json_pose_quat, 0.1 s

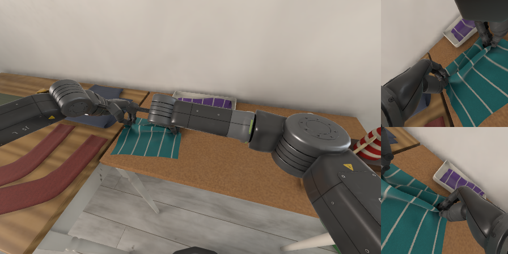R 552 173 17, 2 6 -100, 100 -2 2, 0, tips 14 37 126, 25 47 125, 6 50 126, -10 43 56, -22 42 51. L 528 349 43, 2 0 -100, -99 14 -2, 0, tips 19 -53 120, 23 -65 125, 6 -55 124, -10 -43 56, -22 -42 51. Base. Head 12 36. Camera 181 21 453, 66 16 -73, 20 -98 -4
{"right": {"position": [0.552, 0.173, 0.017], "rotation": [0.013, -0.714, -0.699, -0.027], "gripper": 0.000, "thumb": [0.014, 0.037, 0.126], "index": [0.025, 0.047, 0.125], "middle": [0.006, 0.050, 0.126], "ring": [-0.010, 0.043, 0.056], "little": [-0.022, 0.042, 0.051]}, "left": {"position": [0.528, 0.349, 0.043], "rotation": [0.007, -0.657, 0.754, -0.005], "gripper": 0.000, "thumb": [0.019, -0.053, 0.120], "index": [0.023, -0.065, 0.125], "middle": [0.006, -0.055, 0.124], "ring": [-0.010, -0.043, 0.056], "little": [-0.022, -0.042, 0.051]}, "base": [0.000, 0.000, 0.000], "head": [0.202, 0.621]}

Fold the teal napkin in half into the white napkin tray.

{"right": {"position": [0.551, 0.171, 0.019], "rotation": [0.013, -0.714, -0.699, -0.026], "thumb": [0.018, 0.071, 0.110], "index": [0.019, 0.034, 0.118], "middle": [0.005, 0.034, 0.117], "little": [-0.021, 0.041, 0.051]}, "left": {"thumb": [0.018, -0.067, 0.112], "index": [0.022, -0.055, 0.121], "middle": [0.006, -0.045, 0.119], "little": [-0.021, -0.041, 0.051]}, "head": [0.200, 0.620]}
